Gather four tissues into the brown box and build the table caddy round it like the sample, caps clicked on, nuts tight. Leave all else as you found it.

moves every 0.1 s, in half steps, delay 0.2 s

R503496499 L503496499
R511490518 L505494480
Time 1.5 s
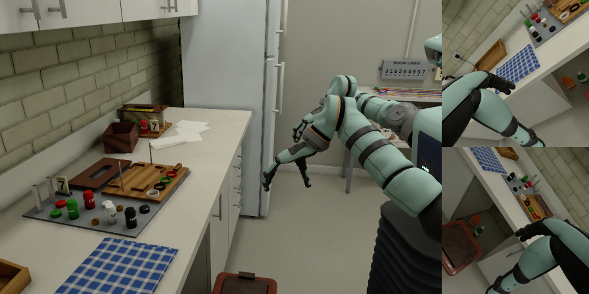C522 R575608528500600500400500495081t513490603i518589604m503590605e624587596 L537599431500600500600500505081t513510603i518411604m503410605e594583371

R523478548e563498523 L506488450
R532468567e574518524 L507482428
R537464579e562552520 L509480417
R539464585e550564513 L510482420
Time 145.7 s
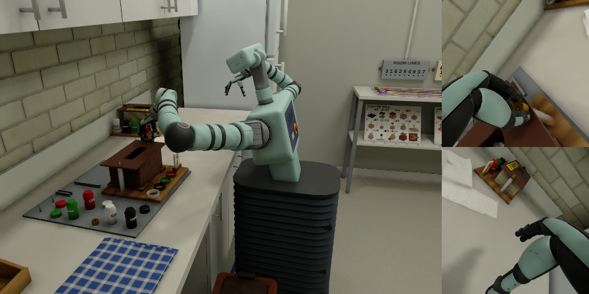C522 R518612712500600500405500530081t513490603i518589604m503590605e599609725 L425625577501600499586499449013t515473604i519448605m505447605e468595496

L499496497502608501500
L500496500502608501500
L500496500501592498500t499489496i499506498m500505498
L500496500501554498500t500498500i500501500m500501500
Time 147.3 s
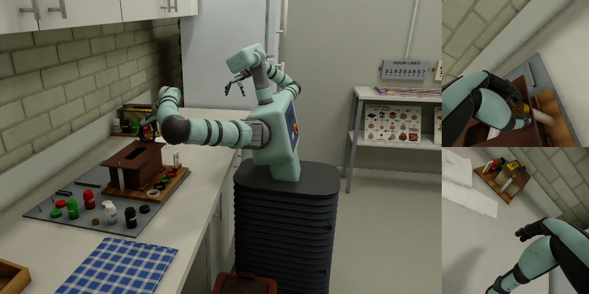C522 R518612712500600500405500530081t513490603i518589604m503590605e599609725 L425625577501600501597499525017t513475605i520447606m506445606e461586508

L504498498498498499500t502489496i499504498m500506497
L504498498498554499500t503482493i498507497m499509495
L502498497500594500500t503480492i498509497m499511495
L502496497500608500500t502481493
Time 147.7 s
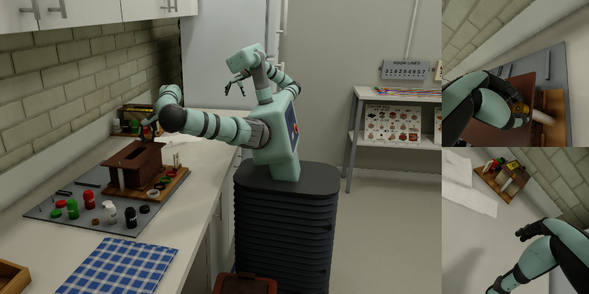C522 R518612712500600500405500530081t513490603i518589604m503590605e599609725 L425625577500600500596500529014t513473604i520448605m506446606e461586510

L502496497500610500500
L501496498501610498500i499510497
L501496498501608498500t500482493
L501496498502608501500
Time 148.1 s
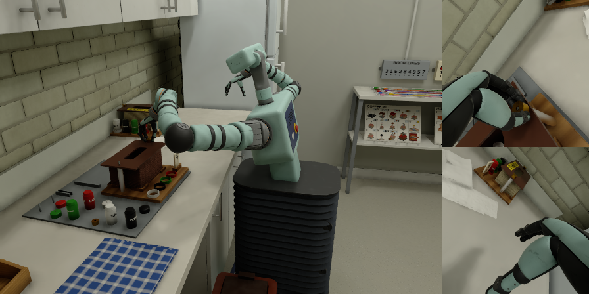C522 R518612712500600500405500530081t513490603i518589604m503590605e599609725 L425625577501600499586499449013t515473604i520448605m505446605e468595496

L501496498502610501500
L500496500500610500500
L500496500500592500500
L500494500503550499500
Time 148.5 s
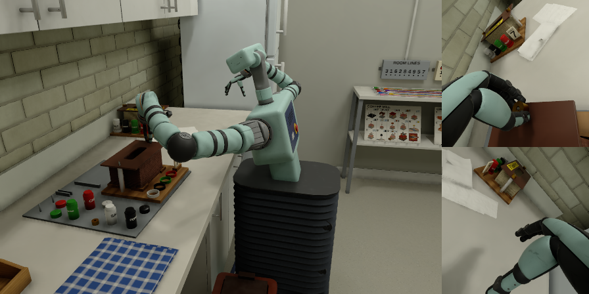C522 R518612712500600500405500530081t513490603i518589604m503590605e599609725 L425625576500600499520499402013t515473604i521449605m505447605e467602496

Lt498481493i498508497m500509496
hold
hold
L502496501497502501500t499488496i499505498m500505498
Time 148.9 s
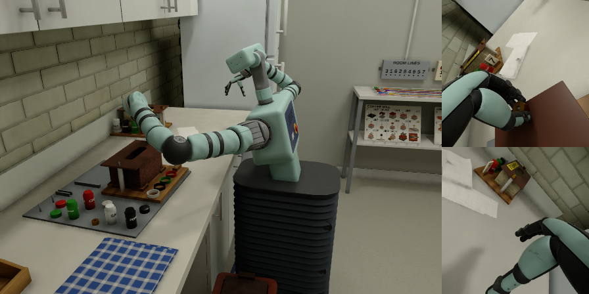C522 R518612712500600500405500530081t513490603i518589604m503590605e599609725 L425625576500600501498501400013t515473604i521449605m505447605e464605498

L502496501497498501500t500498500i500501500m500501500
L502496501500458500500t500501500i500499500m500499500
L503496499500414500500t500501500i500498500m500499500
L504496498499396502500t500501500i500498500m500498500
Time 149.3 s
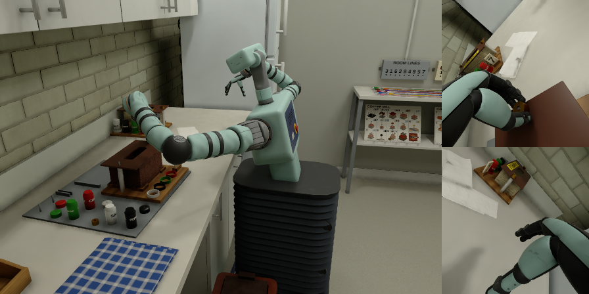C522 R517612712500600500405500530081t513490603i518589604m503590605e599609725 L425625577500600500512500401016t515476605i521448605m505446605e466603497

L503498499500392500500t501501500i500497500m500497500
L502498501500392500500t501503500i500497500m500496500
L502498501500390500500t500501500i500498500m500499500
L500498500502390501500m500501500
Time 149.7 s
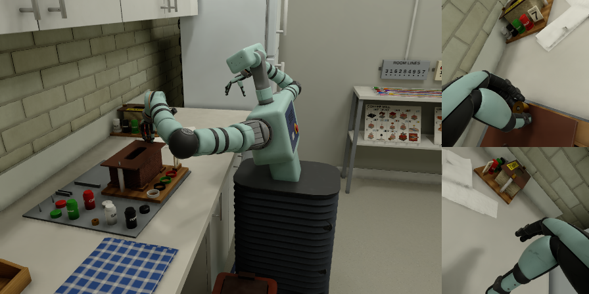C522 R518612712500600500405500530081t513490603i518589604m503590605e599609725 L425625577501600499580499440021t515477605i521444605m505443605e469596495

L500496500501392503500t498496500i499503500m500503500
L503496499499392502500t498493500i499505500m500505500
L503496499497398501500i499505500m500505500
L501496498497434501500t500499500m500500499
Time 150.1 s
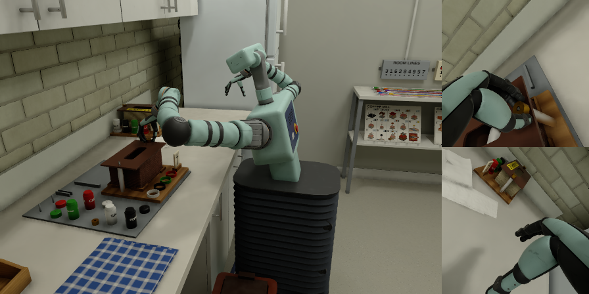C522 R518612712500600500405500530081t513490603i518589604m503590605e599609725 L425625577500600501598500519017t513475605i520446605m505445605e462588507

L501496498498480499500t502492497i499503499m500503498
L504498498498538499500t503484495i499506498m500507497
L502498497500586500500t504479492i498509497m499510496
L502498497501606498500t503481493
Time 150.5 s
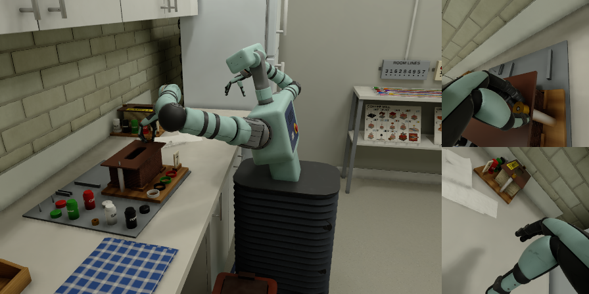C522 R518612712500600500405500530081t513490603i518589604m503590605e599609725 L425625577500600500594500534015t512473605i520447605m505445605e461585511

L502498497500608500500t502481493m500510496
L501496498500610500500i499510497
L501496498500610500500
L501496498503610499500
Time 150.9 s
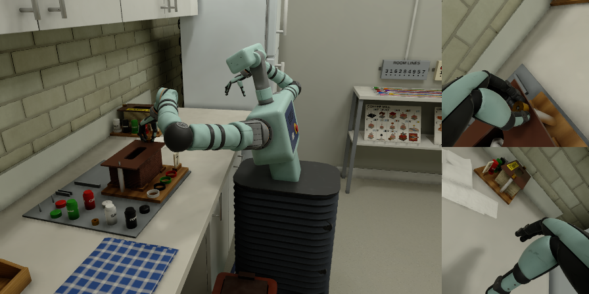C522 R518612712500600500405500530081t513490603i518589604m503590605e599609725 L425625577501600499589499455013t514473605i520448605m505446605e468595496

L501496498503608499500
L500496500502608501500
L500496500502602501500t499485495i498506498m499507498
L502496501500566500500t499495498i499502499m500502499
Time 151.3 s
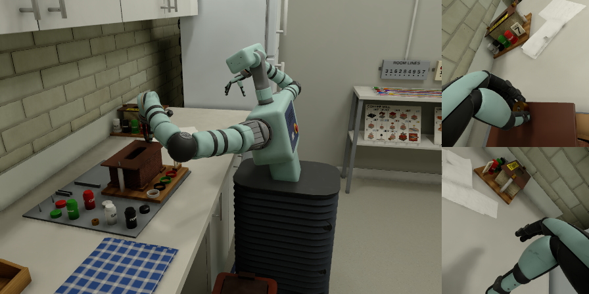C522 R518612712500600500405500530081t513490603i518589604m503590605e599609725 L425625576500600500527500404013t515473605i521448605m506446605e467602495

L502496501499520502500t499500500i500499500m500499500
L502496501497462501500t500501500m501498500
L503496499497414501500t500501500i500498500m500497500
L503498499499396502500t500501500i500498500m500497500
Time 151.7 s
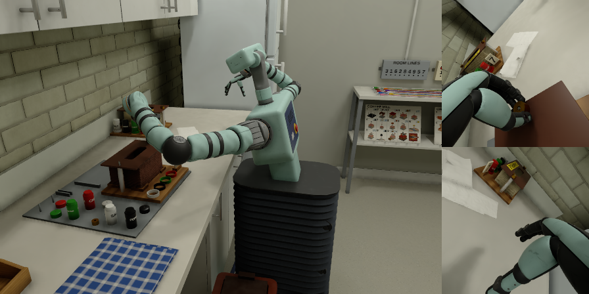C522 R518612712500600500405500530081t513490603i518589604m503590605e599609725 L425625577500600500512500401017t515475605i521447606m506445605e466603497

L503498499502394501500t500503500i500496500m500496500
L503498499502392501500t500503499m500499500
L502498501500390500500t500501500i500499500m500502500
L502498501500390500500
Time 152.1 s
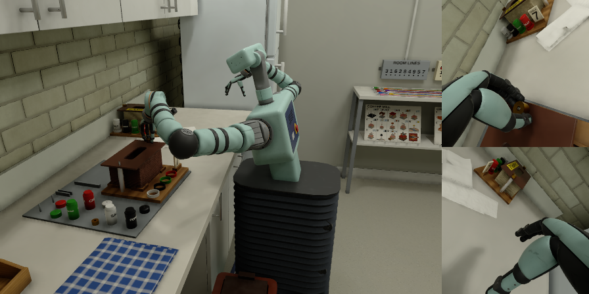C522 R518612712500600500405500530081t513490603i518589604m503590605e599609725 L425625576500600500580500440023t514478605i521443606m506442605e470596494

L500498500500392500500t499497500i499504500
L503496499500392500500t499494500i499506500m500505500
L503496499499398502500t499494500
L501496498497434501500t499495500i500501500m499500500
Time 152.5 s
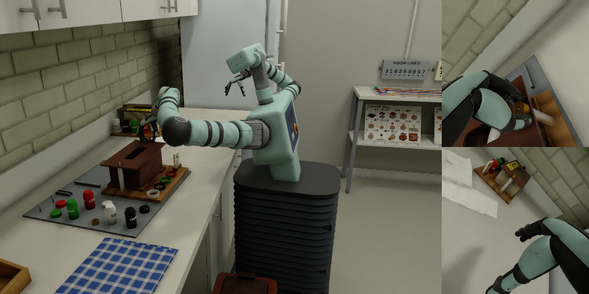C522 R518612712500600500405500530081t513490603i518589604m503590605e599609725 L425625577501600501598499519018t513476605i520446606m506445605e462588507

L502496497497480501500t501495498i500503499m500502499
L504498498500538500500t502487496i499506498m500506498
L502498497501586498500t503481493i498510496m500510496
L501498494500606500500
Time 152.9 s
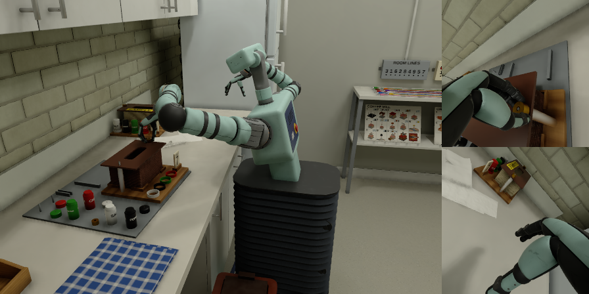C522 R518612712500600500405500530081t513490603i518589604m503590605e599609725 L425625577500600500594500534015t513473605i520448606m505445606e461585511

L502498497500608500500t502482493i498510497m499511496
L501498498500610500500m500509496
L501496498500610500500t500482493
L501496498502608501500
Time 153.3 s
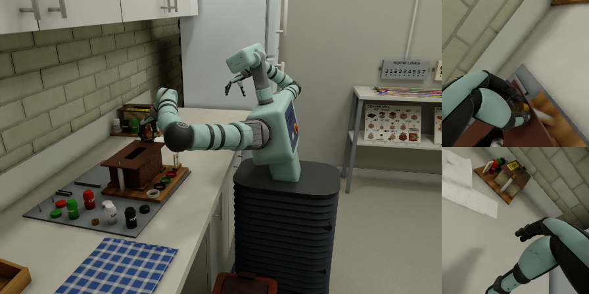C522 R518612712500600500405500530081t513490603i518589604m503590605e599609725 L425625577500600499589499455013t515473604i520448605m505447605e468595496

L501496498503608499500
L500496500501608498500
L500496500500602500500
L500496500502564501500t498482493
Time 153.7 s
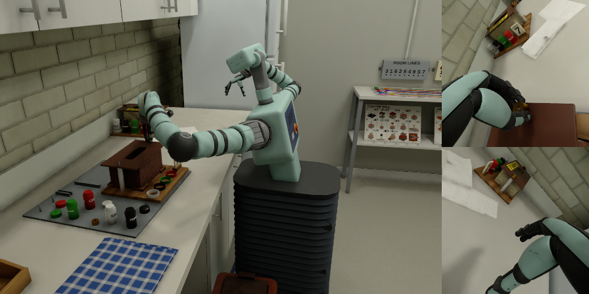C522 R518612712500600500405500530081t513490603i518589604m503590605e599609725 L425625576500600499527500404013t515473604i520448605m506447605e467602495

L502496501501524498500
hold
hold
L502496501500502500500t498486496i499507498m499506498
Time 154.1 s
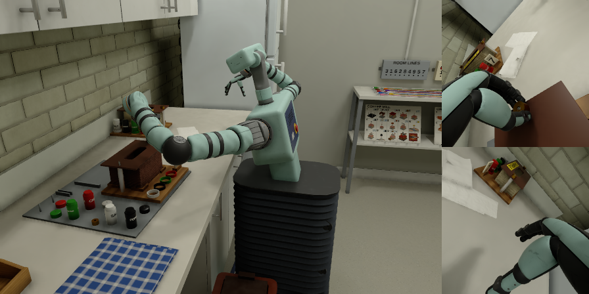C522 R518612712500600500405500530081t513490603i518589604m503590605e599609725 L425625576500600500498500400013t516473604i520448605m506447605e464605499

L501496498500496500500t499495498i500502499m500502499
L501496498500458500500t500501500i500499500m500499500
L503498499497414501500t500501500i500499500m501499500
L503498499499394502500t500501500i499498500m500498500
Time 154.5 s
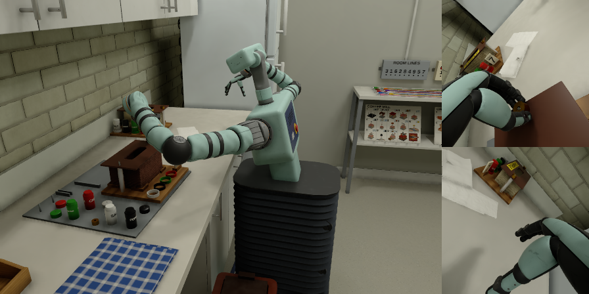C522 R518612712500600500405500530081t513490603i518589604m503590605e599609725 L425625577500600500511500401016t515475605i520448605m506446605e466604497

L503496499502392501500t500502500i499498500m500498500
L503496499502394501500t501503500i499496500m500497500
L500498500500392500500t501501500i500499500m500499500
L500498500500390500500i500499500m500501500
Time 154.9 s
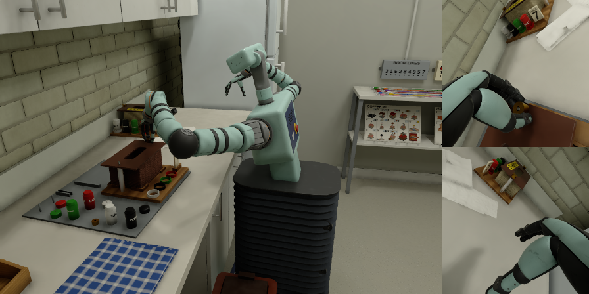C522 R518612712500600500405500530081t513490603i518589604m503590605e599609725 L425625577500600499580500440021t515477605i519445606m506443605e469596494

L502498501502390501500t497496500i501503500m500503500
L502498501500392500500t497495500i500505500m500505500
L501496498500398500500t497495500i500505500m500505500
L501496498499434502500i500501500m499500500
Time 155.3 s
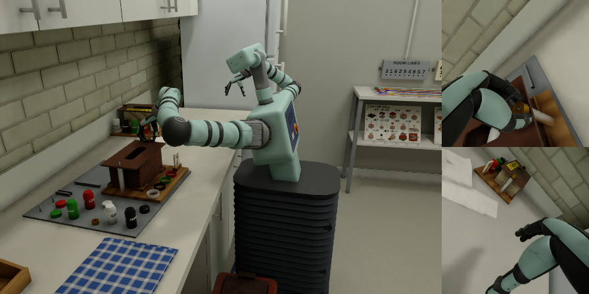C522 R518612712500600500405500530081t513490603i518589604m503590605e599609725 L425625577500600501598499519017t514475605i520447606m506445605e462588507

L504496498497480501500t501492498i500503499m499503499
L505498496498538499500t503485495i499506498m499507497
L503498495501586498500t503481492i498509496m499511495
L501498494501606498500t502483493i498510496
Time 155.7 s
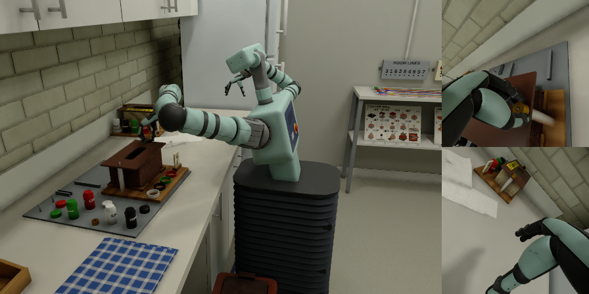C522 R518612712500600500405500530081t513490603i518589604m503590605e599609725 L425625577500600500594500534014t513473605i520448606m505445606e460585511

L500498496500610500500t500482493i498511496m500511495
L502496497500610500500m500510497
L502496497502610501500m500509497
L499496497502610501500
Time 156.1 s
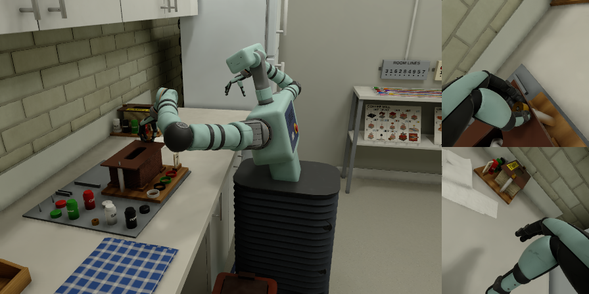C522 R518612712500600500405500530081t513490603i518589604m503590605e599609725 L425625577501600499589499455013t515472604i520448605m505447605e468595496

L499496497502610501500
L498496499503608499500
L498496499501602498500t499486496i499508498m500507497
L500496500501566498500t499495499i500503499m500502499
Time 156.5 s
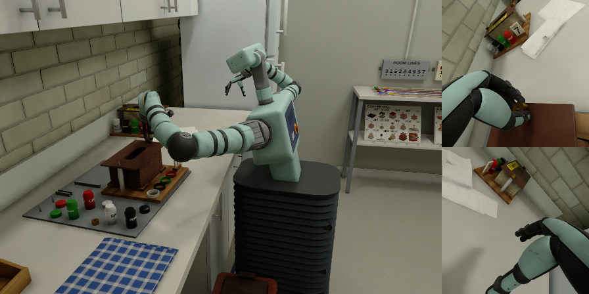C522 R518612712500600500405500530081t513490603i518589604m503590605e599609725 L425625577500600499527499404013t515473604i520448605m505447605e467602495

L500496500503520499500t499500500i500499500m500499500
L501496498500462500500t499501500m500498500
L501496498500414500500t499501499i499498500m500498500
L503496499500396500500t500502500i500498500m500498500
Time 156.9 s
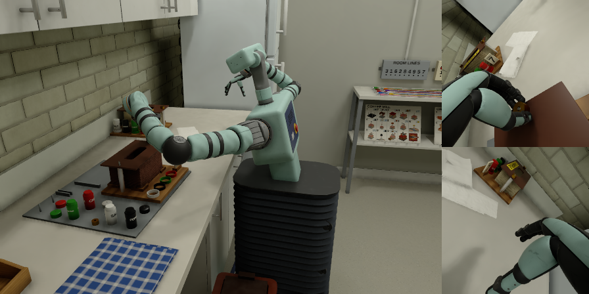C522 R518612712500600500405500530081t513490603i518589604m503590605e599609725 L425625576500600499512499401016t515475605i520447605m505446605e466604497

L503498499500392500500t500503500i500497500m500497500
L502498501502392501500t500502500i500497500
L500496500502392501500t500500499i500500499m499500500
L501498498502390501500m500501500
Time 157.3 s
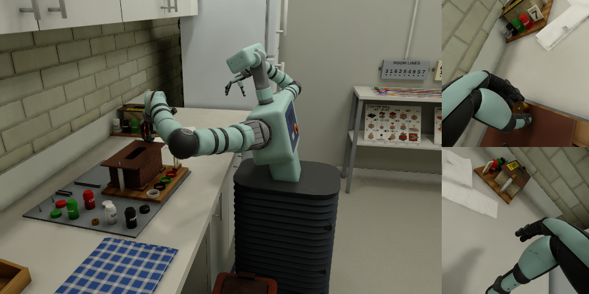C522 R518612712500600500405500530081t513490603i518589604m503590605e599609725 L425625577500600499580499440022t515477605i520443606m505443605e469596495

L500498500502390501500t498497500i500503500m501503500
L502496501500390500500i500503501m501505500
L503496499498398499500
L503496499497434501500t499502500i500505500m501500500
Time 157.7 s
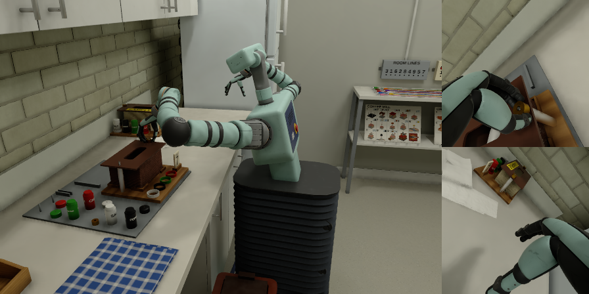C522 R518612712500600500405500530081t513490603i518589604m503590605e599609725 L425625577500600501598500519018t513476604i520446605m505445605e462588507

L503496499499480502500t500499500i500502500m500501500
L504498498501540498500t501492498i499505498m500505498
L504498498501586498500t501485496i498507497m499508497
L503498495500604500500t501484495i498508497m500510496
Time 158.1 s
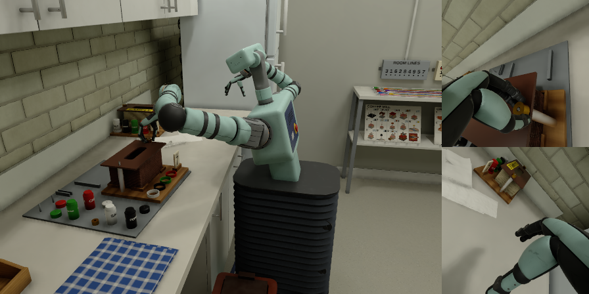C522 R518612712500600500405500530081t513490603i518589604m503590605e599609725 L425625577500600500594500534016t513475604i520448606m505445606e461585511

L502498497500608500500t501483494i498509497m500510496
L501498498500610500500
L501496498500610500500t500484494
L501496498503610499500i499509497
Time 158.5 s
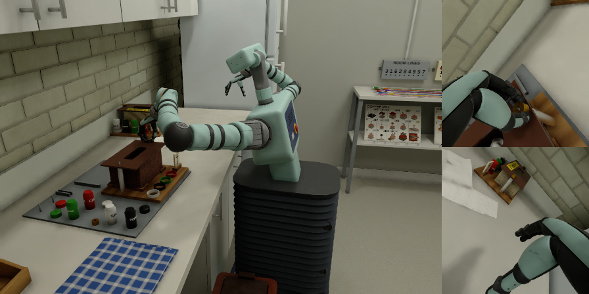C522 R518612712500600500405500530081t513490603i518589604m503590605e599609725 L425625577500600499589499455013t514473604i520448605m505446605e468596496

L501496498503610499500e489544503
L499496497503608499500
L500496500501602498500
L502496501500564500500
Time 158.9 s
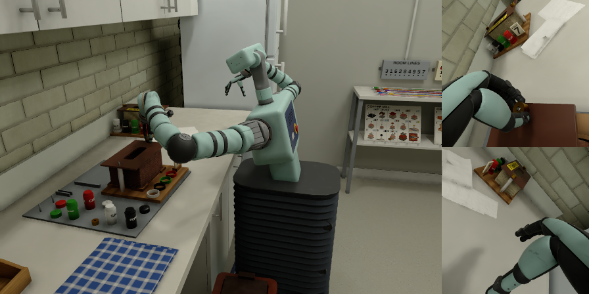C522 R518612712500600500405500530081t513490603i518589604m503590605e599609725 L425625576500600500526500404013t514473604i520448605m505447605e467604496

L502496501502522501500
hold
hold
Lt498489497i499505499m500506498
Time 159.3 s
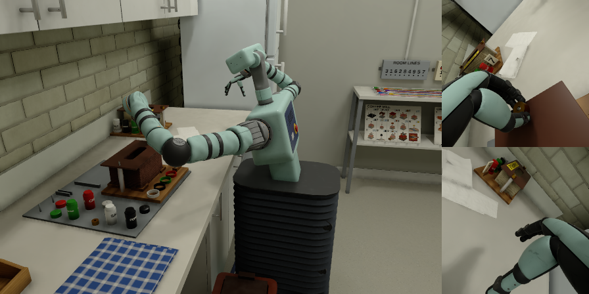C522 R518612712500600500405500530081t513490603i518589604m503590605e599609725 L425625576500600501498501400013t514474604i520449605m505447605e464607499

hold
L500496500500502500500t499494498i499503499m500503499
L500496500500504500500t500499500i500500499m500501500
L501498498498478499500t500500499i500499500m500499500
L503498499498432499500t500501500i500498500m500498500
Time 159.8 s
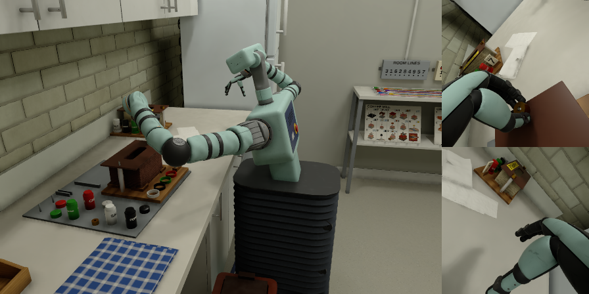C522 R518612712500600500405500530081t513490603i518589604m503590605e599609725 L425625577500600501497501400015t514475604i521448605m505447606e463607499

L503498499499402502500t500501500i500498500m500498500
L504498498502394501500t500502500i500498500m500497500
L503498499502394501500t501500500i500499500m500498500
L502498501500392500500t500499500
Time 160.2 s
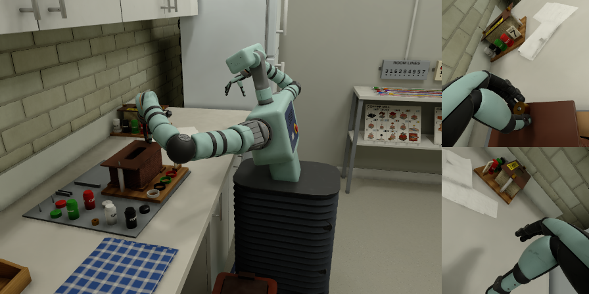C522 R518612712500600500405500530081t513490603i518589604m503590605e599609725 L425625577500600499558500419020t514477604i521446605m505444606e469600494

L500498500500390500500t499495500i499505500m500505500
L500498500502390501500
L501496498502414501500t499496500i499505500m500505500
L501496498500456500500t500497499i499501499m500502499
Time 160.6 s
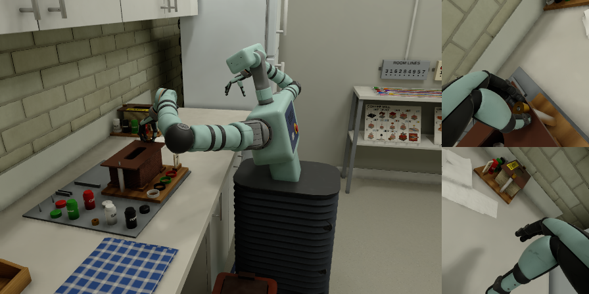C522 R518612712500600500405500530081t513490603i518589604m503590605e599609725 L425625577500600500599500488016t513475605i520448606m506446606e464593501

L504498498500510500500t502489496i499504498m499505497
L505498496500566500500t503482494i499507497m499508496
L503498495500598500500t503481493i499508497m499509496
L502496497500608500500t501483494i499509497
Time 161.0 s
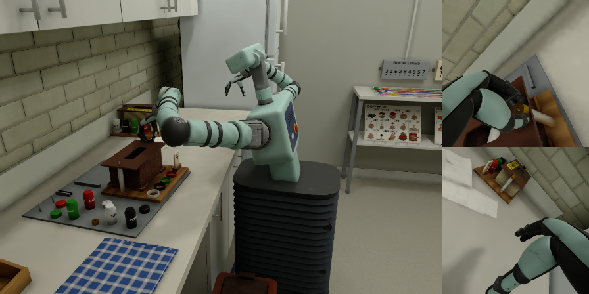C522 R518612712500600500405500530081t513490603i518589604m503590605e599609725 L425625577500600500599500484014t514473604i520448605m505447605e465593500

L501496498501610498500
L499496497503610499500i498510497
L499496497502608501500t499484494
L498496499502608501500
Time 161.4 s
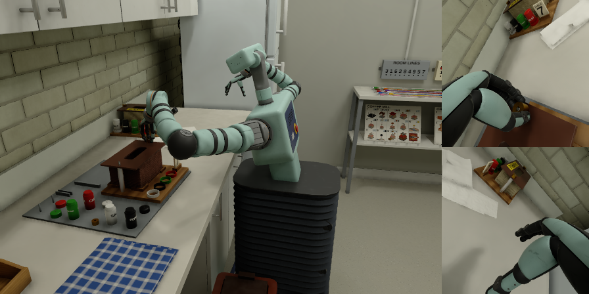C522 R518612712500600500405500530081t513490603i518589604m503590605e599609725 L425625577500600499555499416013t515473604i520448605m504447605e469600494

L500496500503586499500
L500496500503542499500
hold
hold
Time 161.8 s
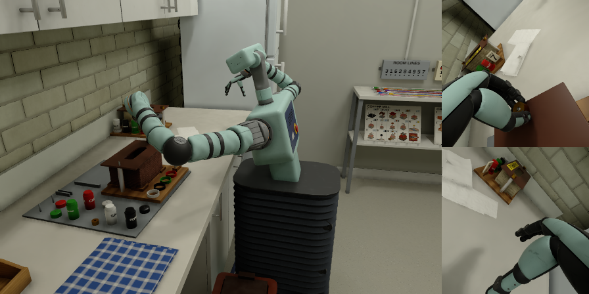C522 R518612712500600500405500530081t513490603i518589604m503590605e599609725 L425625576500600501499501400013t515474604i520448605m504448605e464606499

Lt497483494
Lt498491498i499505499m500504499
L500496500498504499500t501500500i500500501m500501500
L500496500498480499500t500501500i500499500m500499500
L500498500500432500500t500501499i500499499m500498499
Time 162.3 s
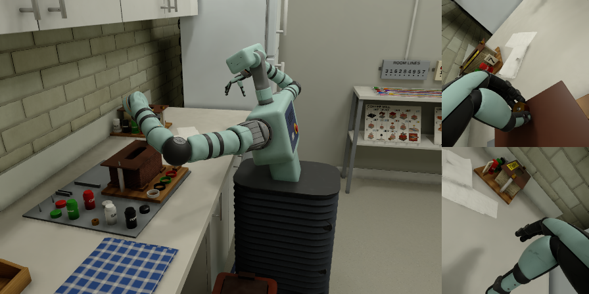C522 R518612712500600500405500530081t513490603i518589604m503590605e599609725 L425625577500600500498500400014t515474604i520448606m504448605e463606499

L504498498500402500500t499498499i500501499m500500499
L505496499502394501500t500499500i500500499m500499500
L503496499502392501500t497501501m501499501
L500496500500392500500t498494499i499504499m501502499
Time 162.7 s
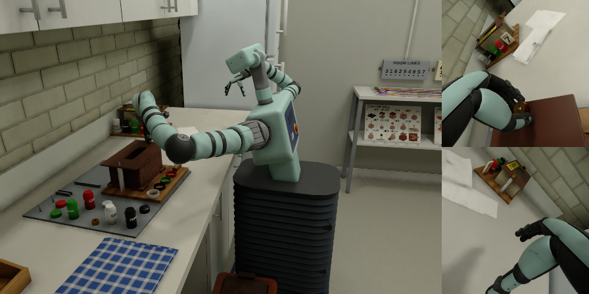C522 R518612712500600500405500530081t513490603i518589604m503590605e599609725 L425625577500600499549499413017t515476604i520447605m504446605e469599494

L498496499502414501500t499487496i499507498m500506497
L501496498501456503500t501482494i498509498m500509497
L502496497500510500500t502485495i499506498m500506498
L502498497501566498500t502488496i499505498
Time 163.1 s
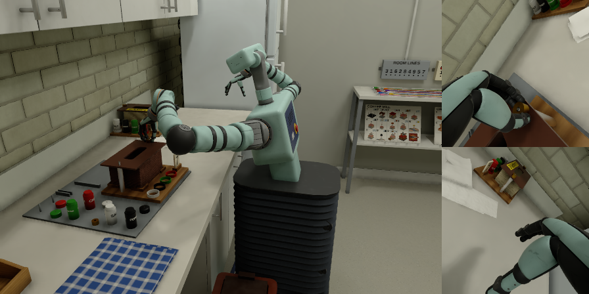C522 R518612712500600500405500530081t513490603i518589604m503590605e599609725 L425625577500600500593500464014t512474604i520449605m505446604e467594497

L500498496501598498500
L500496496500608500500t500487496i499506498m500506498
L501496498502610501500t499486495i499508498m500507498
L500496500503608499500t498485494i499509497m500507497
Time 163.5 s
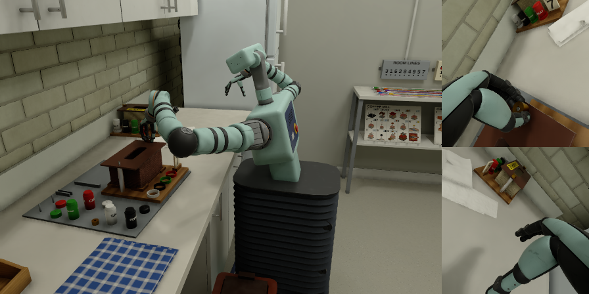C522 R518612712500600500405500530081t513490603i518589604m503590605e599609725 L425625576500600499563499423014t516473604i520447605m505446605e469599494

L500496500503584499500
L502496501503542499500t496485495
hold
hold
